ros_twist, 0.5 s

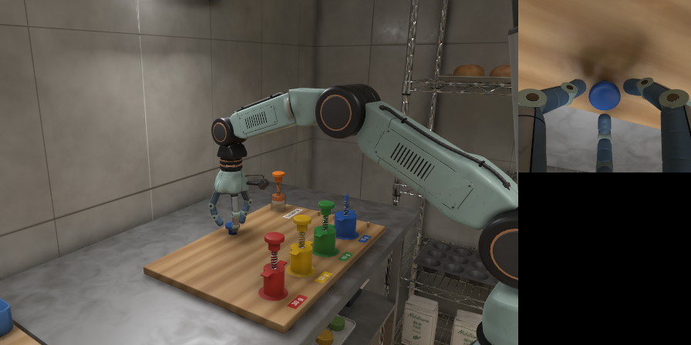R 629 -25 55, -1 0 -100, 10 99 0, 52, tips 0 -34 147, 29 17 147, -30 17 147. Base. Camera -92 721 477, 62 -74 -26, -76 -64 0

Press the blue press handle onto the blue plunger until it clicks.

twist: {linear: {x: 0.000, y: 0.000, z: -0.008}, angular: {x: 0.00, y: 0.00, z: 0.00}}
gripper: {position: 0.042}
thumb: {thumb_x: 0.000, thumb_y: 0.009, thumb_z: 0.000}
index: {index_x: -0.011, index_y: -0.005, index_z: 0.000}
middle: {middle_x: 0.010, middle_y: -0.006, middle_z: 0.000}
cmd_vel: {linear: {x: 0.000, y: 0.000}, angular: {z: 0.000}}
